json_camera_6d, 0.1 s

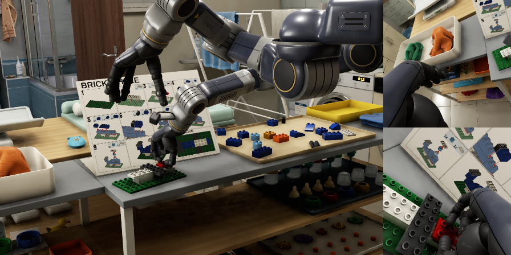R -80 108 1396, 3 97 26, -64 -18 75, 8, tips 17 31 107, 18 62 108, 7 45 63, -10 43 56, -22 42 51. L -107 -63 1035, 3 97 25, 82 12 -56, 96, tips 15 12 123, 21 -106 124, 4 -106 125, -13 -107 122, -28 -104 102. Base. Camera 487, -3 -97 -25
{"right": {"position": [-0.080, 0.108, 1.396], "rotation": [-0.768, 0.183, -0.614, -0.640, -0.181, 0.747], "gripper": 0.008, "thumb": [0.017, 0.031, 0.107], "index": [0.018, 0.062, 0.108], "middle": [0.007, 0.045, 0.063], "ring": [-0.010, 0.043, 0.056], "little": [-0.022, 0.042, 0.051]}, "left": {"position": [-0.107, -0.063, 1.035], "rotation": [0.575, -0.220, 0.788, 0.818, 0.119, -0.563], "gripper": 0.096, "thumb": [0.015, 0.012, 0.123], "index": [0.021, -0.106, 0.124], "middle": [0.004, -0.106, 0.125], "ring": [-0.013, -0.107, 0.122], "little": [-0.028, -0.104, 0.102]}, "base": [0.000, 0.000, 0.000]}

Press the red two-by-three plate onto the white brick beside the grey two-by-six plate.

{"right": {"position": [-0.080, 0.112, 1.396], "rotation": [-0.768, 0.182, -0.614, -0.640, -0.181, 0.747], "gripper": 0.000, "thumb": [0.018, 0.038, 0.103], "index": [0.019, 0.054, 0.104], "middle": [0.007, 0.045, 0.064], "ring": [-0.010, 0.043, 0.056], "little": [-0.021, 0.042, 0.051]}, "left": {"position": [-0.107, -0.063, 1.035], "rotation": [0.575, -0.220, 0.788, 0.818, 0.119, -0.563], "gripper": 0.096, "thumb": [0.015, 0.012, 0.123], "index": [0.021, -0.106, 0.124], "middle": [0.004, -0.106, 0.125], "ring": [-0.013, -0.107, 0.122], "little": [-0.028, -0.104, 0.102]}, "base": [0.000, 0.000, 0.000]}
